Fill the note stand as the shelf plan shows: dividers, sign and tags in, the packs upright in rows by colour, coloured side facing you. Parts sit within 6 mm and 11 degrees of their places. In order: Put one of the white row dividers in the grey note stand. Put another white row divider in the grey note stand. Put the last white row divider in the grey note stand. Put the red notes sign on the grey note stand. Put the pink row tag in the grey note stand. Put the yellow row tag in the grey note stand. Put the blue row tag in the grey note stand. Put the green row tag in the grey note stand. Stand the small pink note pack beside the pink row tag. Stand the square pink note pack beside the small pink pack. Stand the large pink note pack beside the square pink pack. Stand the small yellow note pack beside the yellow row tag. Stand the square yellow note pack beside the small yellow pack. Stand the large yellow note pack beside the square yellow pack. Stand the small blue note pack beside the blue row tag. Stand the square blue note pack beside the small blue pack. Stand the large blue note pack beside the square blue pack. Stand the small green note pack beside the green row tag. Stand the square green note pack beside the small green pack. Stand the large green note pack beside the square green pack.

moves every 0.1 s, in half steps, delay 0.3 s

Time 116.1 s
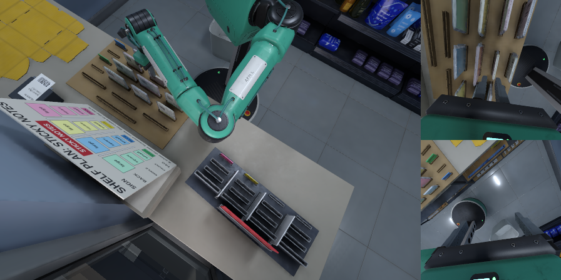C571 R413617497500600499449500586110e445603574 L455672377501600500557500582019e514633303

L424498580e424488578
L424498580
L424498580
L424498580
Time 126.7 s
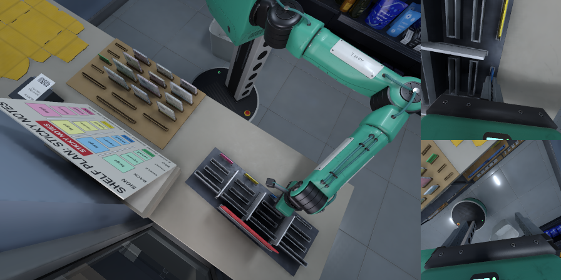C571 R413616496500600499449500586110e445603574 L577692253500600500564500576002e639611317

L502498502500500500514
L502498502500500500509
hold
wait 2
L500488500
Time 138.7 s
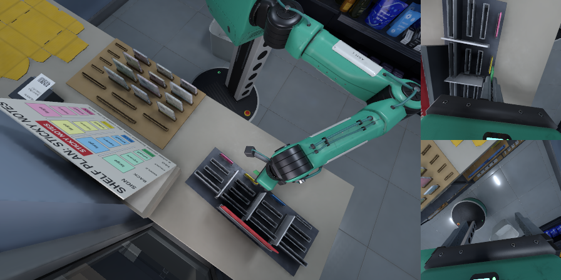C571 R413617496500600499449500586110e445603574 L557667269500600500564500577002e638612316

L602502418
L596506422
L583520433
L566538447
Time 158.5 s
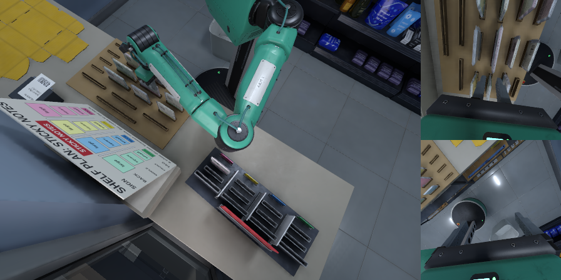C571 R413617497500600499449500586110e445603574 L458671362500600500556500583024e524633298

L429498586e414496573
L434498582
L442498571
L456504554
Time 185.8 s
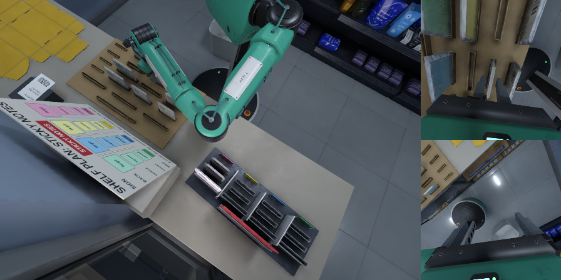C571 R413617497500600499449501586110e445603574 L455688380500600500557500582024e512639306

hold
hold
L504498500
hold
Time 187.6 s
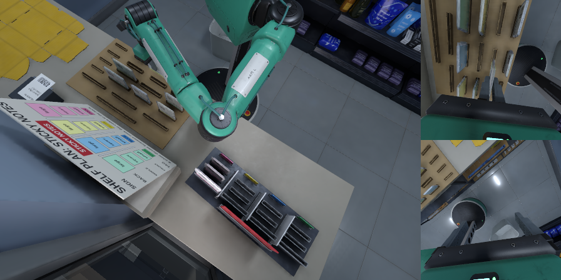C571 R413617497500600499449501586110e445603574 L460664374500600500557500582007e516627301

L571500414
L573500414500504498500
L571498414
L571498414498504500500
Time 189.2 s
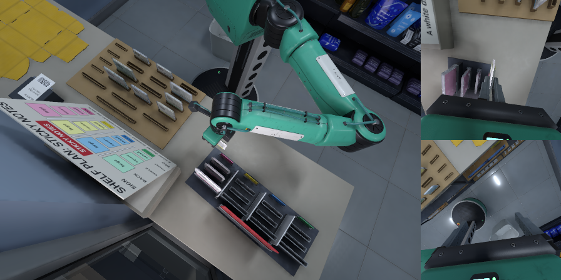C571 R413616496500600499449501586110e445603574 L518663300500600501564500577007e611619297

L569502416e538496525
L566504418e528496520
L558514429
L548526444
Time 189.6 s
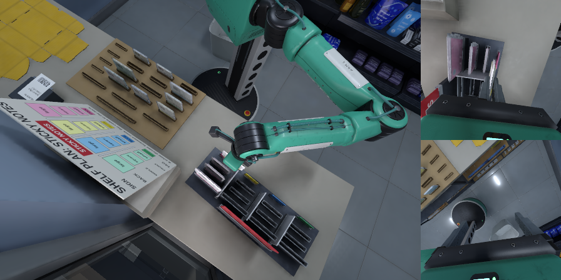C571 R413617496500600499449501586110e445603574 L533664282500600501564499577007e623615304

L531544465
L517558483
L505556494
L502544500
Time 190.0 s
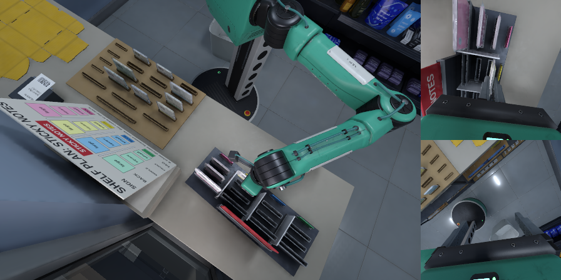C571 R413616496500600499449500586110e445603574 L544667266500600501564499577007e628614307

L502524502
hold
hold
hold
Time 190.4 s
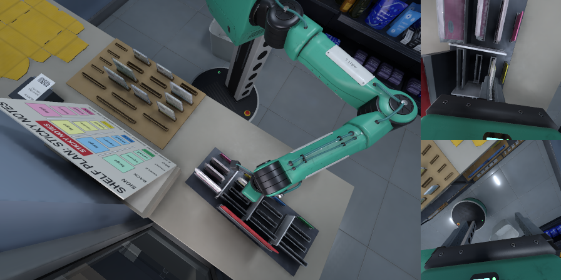C571 R413616496500600499449500586110e445603574 L546679264500600500564499577007e628613307

hold
L500498502
L498498504
hold
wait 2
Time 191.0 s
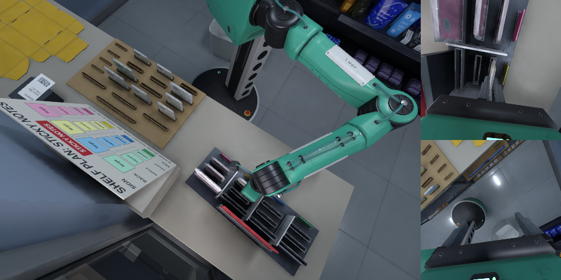C571 R413616496500600499449500586110e445603574 L547680264500600500564500577007e628613308

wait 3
L500500502
L500504502500502502500
L502506502
L502508502
L502510502
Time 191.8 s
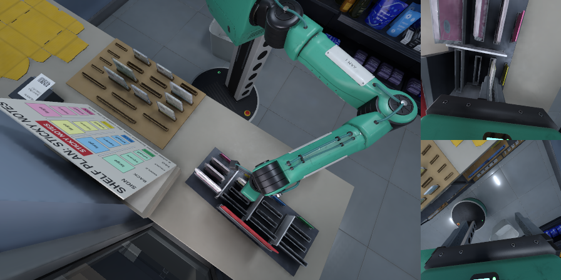C571 R413616496500600499449500586110e445603574 L546680264500600500564500577007e628613307

L502510502
L502510502
L500510502
L500510502
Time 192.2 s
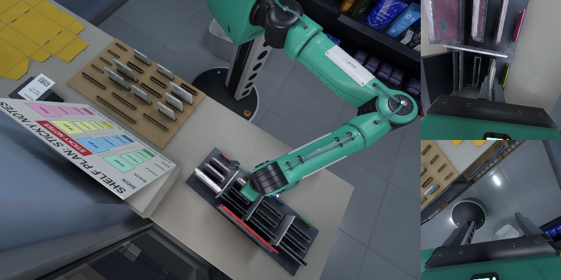C571 R413616496500600499449500586110e445603574 L546682264500600500565500576007e628613307

L502510502
L502510500
L502508500
L500508502
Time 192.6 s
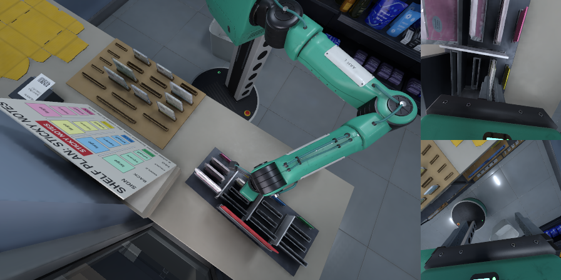C571 R413616496500600499449500586110e445603574 L546685264500600500565500576007e628613307

L500506502
L502498502
hold
hold
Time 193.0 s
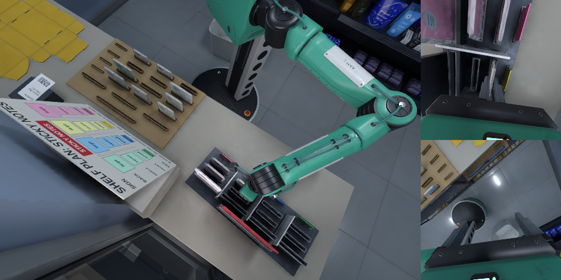C571 R413616496500600499449500586110e445603574 L546687264500600500565500576007e627613307

L500498502
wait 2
L500498502500500500514
L500498502500500500509
hold
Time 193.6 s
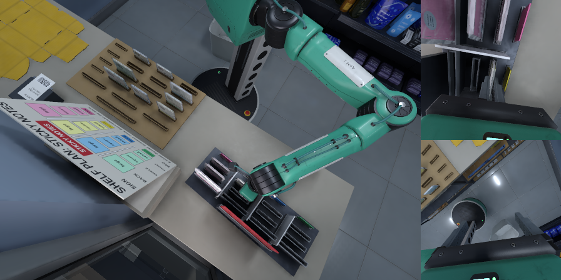C571 R413616496500600499449500586110e445603574 L546687264500600500565500576007e627613307

hold
L502496502
L502484502
L500468502
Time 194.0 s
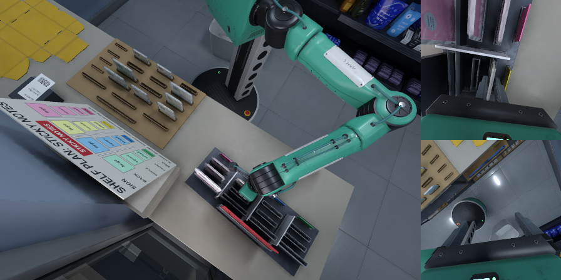C571 R413616496500600499449500586110e445603574 L546687264500600500565500576016e627613307

L493448509
L483434517
L465430537
L444438555500500500508
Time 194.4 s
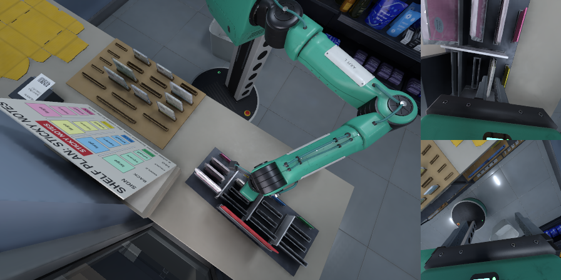C571 R413616496500600499449500586110e445603574 L546682264500600500565500576016e628613307

L431460566
L426484572500498500500
L422496577500496500500
L420500579502496500500
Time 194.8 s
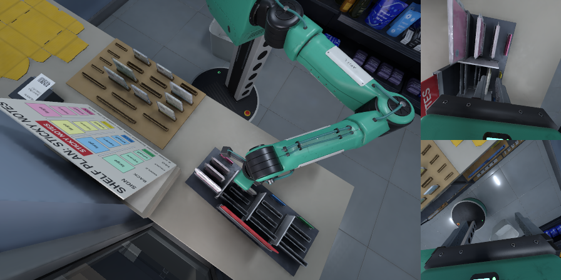C571 R413616496500600499449500586110e445603574 L537669273499600500565501576024e626614306

L418500581502494500500
L418500581500494500500
L418502581500494500500e415524463
L418504581500492500500e405520466
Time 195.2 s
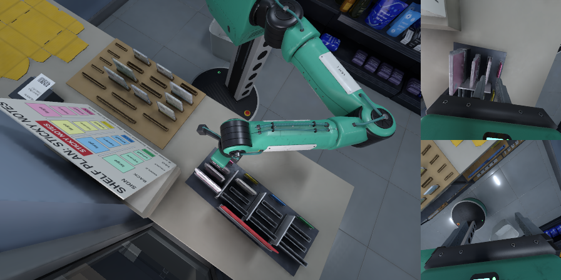C571 R413616496500600499449500586110e445603574 L520668289500600500563500578024e615618299

L418504579500492500500
L418506581502494502500
L418506581502496502500
L420506579
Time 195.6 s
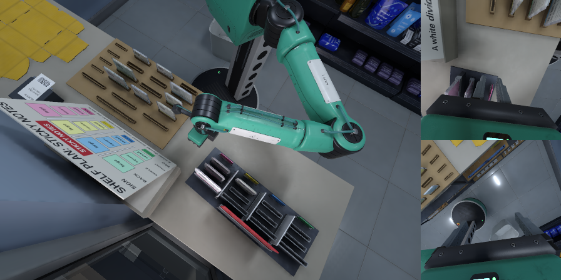C571 R413617496500600499449500586110e445603574 L503669306501600499558500581024e597623291

L420506579500498500500
L420506579e384516501
L426506574e388510509
L437504563
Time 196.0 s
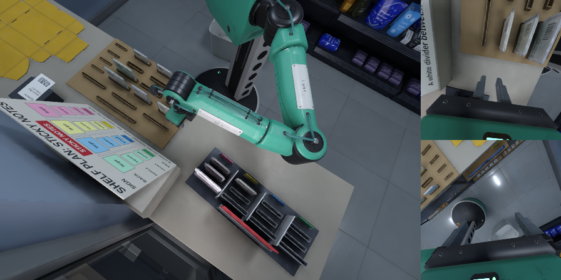C571 R413617497500600499449500586110e445603574 L485670323500600500556500583024e573628287

L456510546
L474516528
L491512511
L498504502
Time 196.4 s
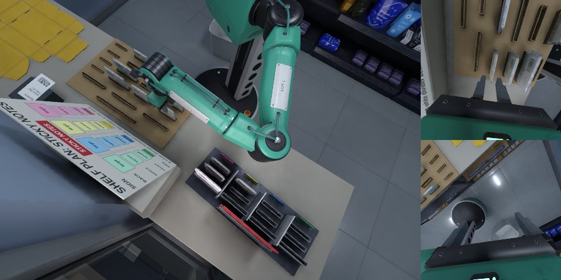C571 R413617497500600499449500586110e445603574 L470672338501600500556500583024e550631289

hold
hold
hold
hold
L504498500
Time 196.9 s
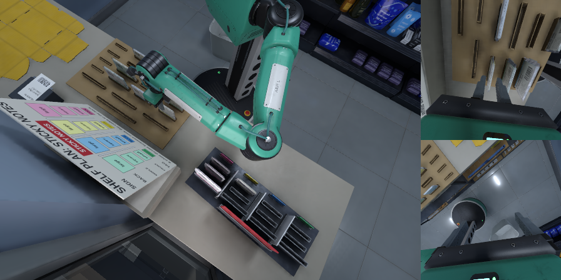C571 R413617497500600499449501586110e445603574 L467674340500600500556500583024e545633290

L506498498
hold
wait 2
L502516500
L502532500500502500500
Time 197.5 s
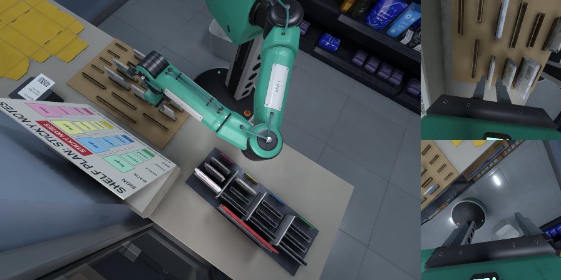C571 R413617497500600499449501586110e445603574 L468674340500600500556500583024e546633290

L504536500
L504528498
L502514500
L502504500
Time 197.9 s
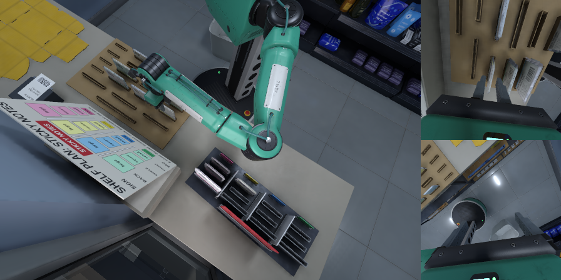C571 R413617497500600499449501586110e445603574 L468678340500600500556500583024e546634290

hold
L502498500500500500476
L502498500
hold
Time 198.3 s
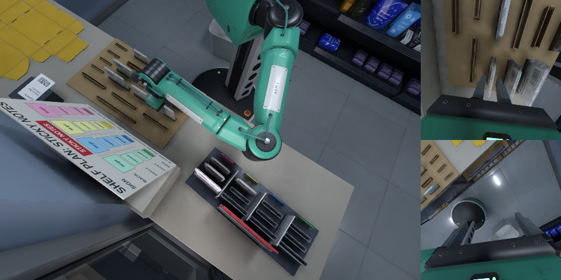C571 R413617497500600499449501586110e445603574 L468681340500600500556500583024e547636290

hold
hold
hold
L502484500
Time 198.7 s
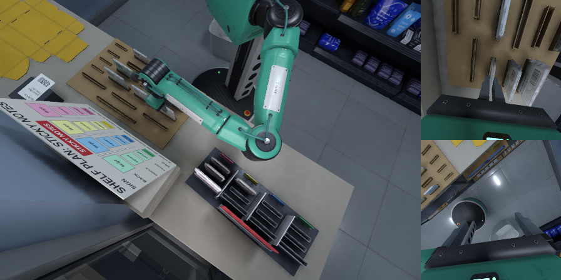C571 R413617497500600499449501586110e445603574 L468681340500600500556500583007e547636290

L504466500
L508450495
L515442487
L533444463
L553452442
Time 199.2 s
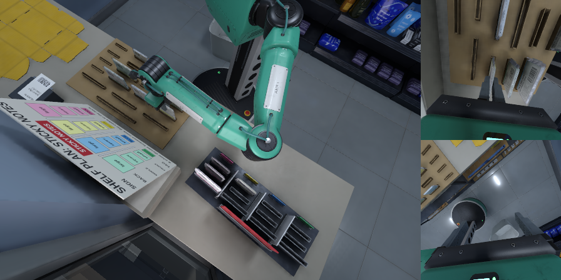C571 R413617497500600499449501586110e445603574 L468677340500600500556500583007e546635290

L568458426e591470487
L572460420500502500500
L572460418
L572462420500504500500
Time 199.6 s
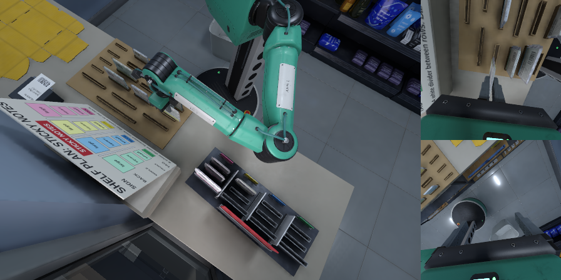C571 R413617497500600499449501586110e445603574 L476666331500600500556500583007e555630288

L574462420500506500500
L574462420498506500500
L574466418498506500500
L574472418500506500500
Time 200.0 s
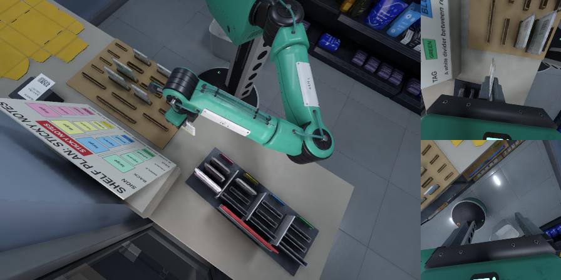C571 R413617497500600499449501586110e445603574 L491658313500600501558500581007e576624287

L576484418500506498500
L577492416498504498500
L577498416498504500500
L575498416
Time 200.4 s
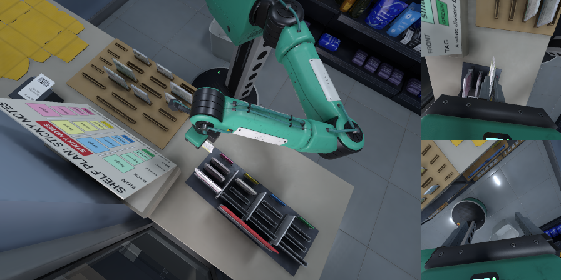C571 R413617497500600499449501586110e445603574 L506652296499600501562500578007e595621291

L575498416500502500500
L576498418
L574500420
L568506426
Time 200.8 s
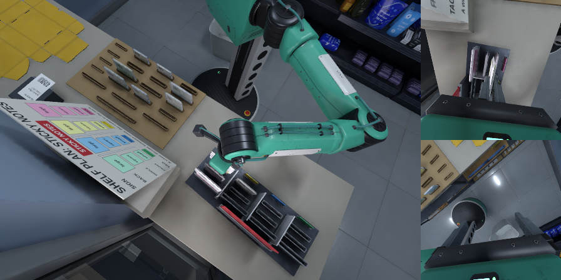C571 R413616496500600499449501586110e445603574 L522652277500600500564500577007e610618296

L557520439
L541534457
L522556476
L509570491e508504503
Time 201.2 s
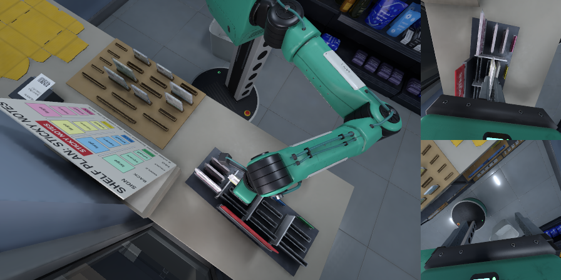C571 R413616496500600499449500586110e445603574 L537653261500600501564499577007e618616301

L504566500498500500500e506504502
L502548502e502504500
L500524504
hold
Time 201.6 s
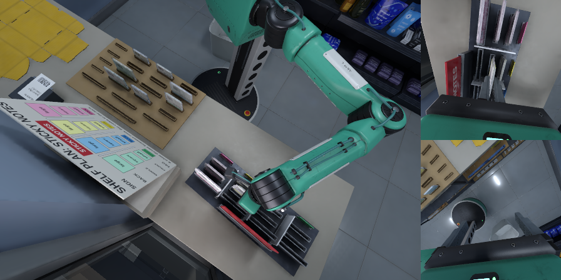C571 R413617496500600499449500586110e445603574 L541666256500600501564499577007e621615303

L500498502
hold
hold
hold
hold
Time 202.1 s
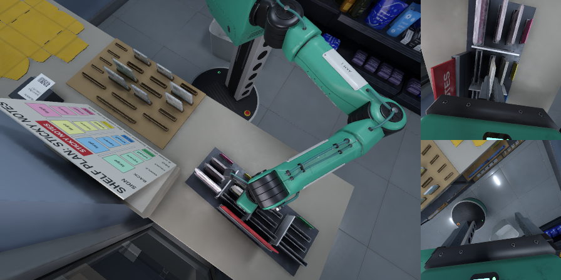C571 R413616496500600499449500586110e445603574 L541671256500600500564500577007e622616303

L500498504
hold
L500496502
hold
L500498502
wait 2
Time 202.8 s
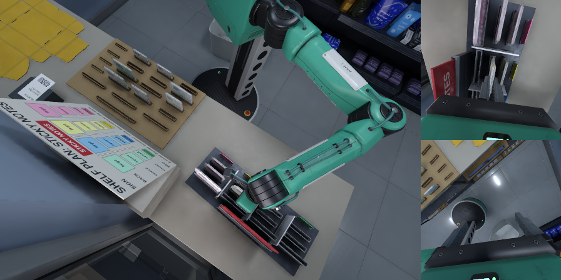C571 R413616496500600499449500586110e445603574 L540671256500600500564500577007e622616303

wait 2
L502500502
L502504502
L500506502
L500508500
L502510500
L502510502
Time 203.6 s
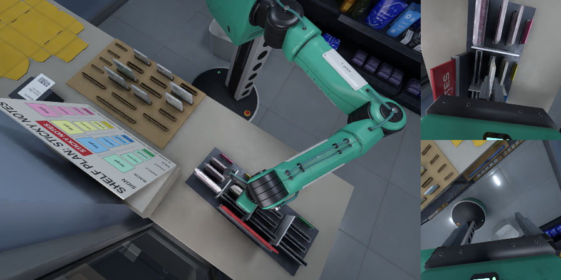C571 R413616496500600499449500586110e445603574 L540671256500600500564500577007e622616303

L502508502
L500508502
L500510502
L502510502
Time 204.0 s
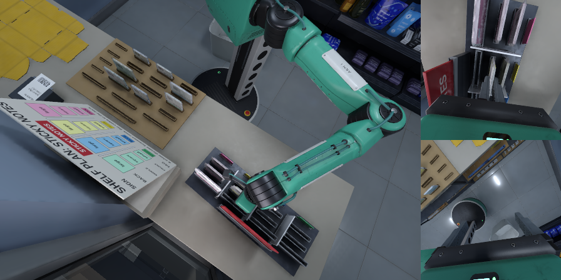C571 R413616496500600499449500586110e445603574 L540674256500600500564500577007e621616303

L502510502
L502508502
L500510502
L500510502
